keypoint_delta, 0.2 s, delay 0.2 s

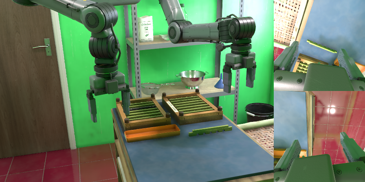R -100 359 844, 0 100 0, -91 0 -42, 94. L 346 358 1031, 0 100 0, -91 0 -43, 94. Base. Camera 594, -2 33 95, 100 5 0

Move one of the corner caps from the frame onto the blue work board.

R500500500500500500500500500 L500500500500500500500500500 B533551414
